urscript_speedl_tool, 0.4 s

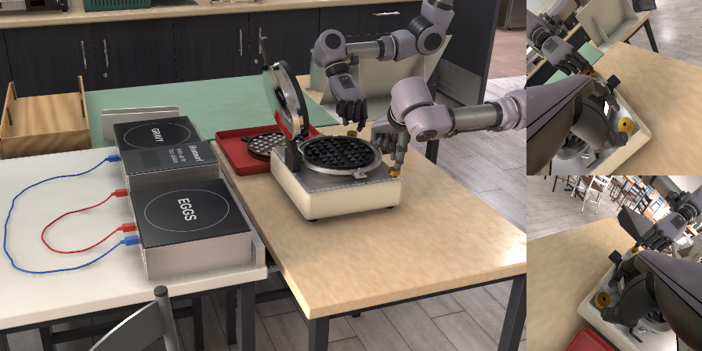R 241 617 1533, 0 100 0, 46 0 -89, 22, tips 15 21 124, 23 72 126, 5 44 75, -11 40 66, -27 38 60. L 312 617 1306, 0 100 0, 13 0 -99, 23, tips 15 -20 124, 23 -72 125, 5 -44 74, -11 -40 66, -27 -38 59. Base. Camera 747, 0 45 89, 100 0 0

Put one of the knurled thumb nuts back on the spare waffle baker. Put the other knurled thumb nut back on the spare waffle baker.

speedl(in_tool([0.001, 0.003, 0.053, 0.00, 0.00, 0.00]), a=5) # right
rq_move(202) # right
set_thumb([0.000, 0.008, 0.000]) # right
set_index([0.000, -0.006, -0.002]) # right
set_middle([0.000, 0.000, 0.000]) # right
set_ring([0.000, 0.000, 0.000]) # right
set_little([0.000, 0.000, 0.000]) # right
speedl(in_tool([0.003, 0.001, 0.051, 0.00, 0.00, 0.00]), a=5) # left
rq_move(198) # left
set_thumb([0.000, -0.004, 0.000]) # left
set_index([-0.001, 0.003, 0.000]) # left
set_middle([0.000, 0.000, 0.000]) # left
set_ring([0.000, 0.000, 0.000]) # left
set_little([0.000, 0.000, 0.000]) # left
set_base([0.000, 0.000, 0.000])
